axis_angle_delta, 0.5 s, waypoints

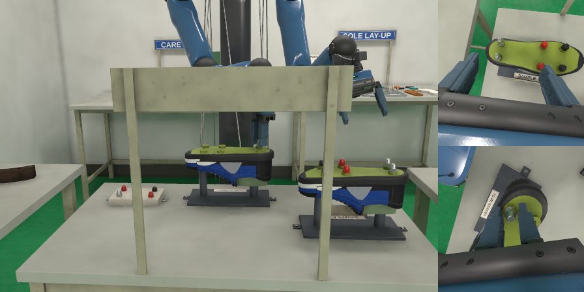R 495 122 970, 0 0 -100, 75 66 0, 25. L 639 408 1085, 61 21 -77, 6 -97 -21, 94. Base. Camera 1803 151 1304, -96 -12 -26, -12 99 -2

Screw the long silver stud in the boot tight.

right position: 0.0 0.0 0.0; rotation: 0.00 0.00 1.00 63.4
left position: 0.0 -0.1 0.0
base: 0.0 0.0 0.0
